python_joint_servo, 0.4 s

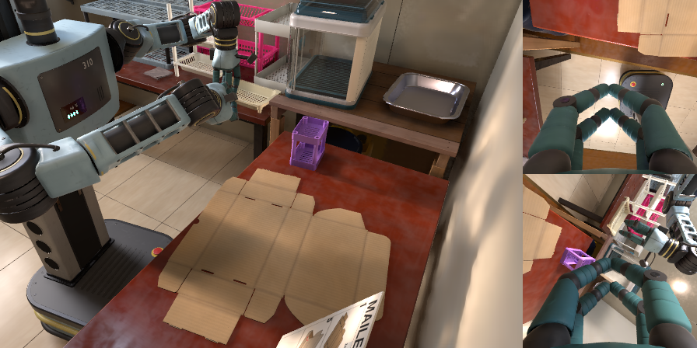R joints 91 32 -83 95 -45 48 106, 452 96 935, -13 88 -45, -46 35 82, 0, tips 19 -5 131, 19 8 131, -19 6 131, -19 -7 130. L joints 48 77 -27 127 -84 113 -43, 358 317 855, 0 0 -100, 0 -100 0, 0, tips 19 5 131, 19 -8 131, -19 -6 130, -19 7 130. Torso joints 500. Base. Camera 796 -640 1352, -25 75 -61, 94 34 2
right.servo_j([1.589, 0.551, -1.449, 1.652, -0.785, 0.846, 1.851])
right.gripper.move(0.000)
right.move_thumb(0.019, -0.005, 0.131)
right.move_index(0.019, 0.008, 0.131)
right.move_middle(-0.019, 0.006, 0.131)
right.move_ring(-0.019, -0.007, 0.130)
left.servo_j([0.832, 1.337, -0.464, 2.219, -1.463, 1.968, -0.756])
left.gripper.move(0.000)
left.move_thumb(0.019, 0.005, 0.131)
left.move_index(0.019, -0.008, 0.131)
left.move_middle(-0.019, -0.006, 0.130)
left.move_ring(-0.019, 0.007, 0.130)
torso.move(0.500)
base.move(0.000, 0.000, 0.000)

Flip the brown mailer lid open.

right.servo_j([1.434, 0.707, -1.427, 1.780, -0.334, -0.018, 1.158])
right.move_thumb(0.019, -0.003, 0.129)
right.move_index(0.019, 0.005, 0.130)
right.move_middle(-0.019, 0.003, 0.129)
right.move_ring(-0.019, -0.003, 0.129)
left.servo_j([0.829, 1.340, -0.467, 2.221, -1.466, 1.962, -0.757])
left.move_thumb(0.019, 0.003, 0.130)
left.move_index(0.019, -0.004, 0.129)
left.move_middle(-0.019, -0.003, 0.129)
left.move_ring(-0.019, 0.003, 0.129)
torso.move(0.501)
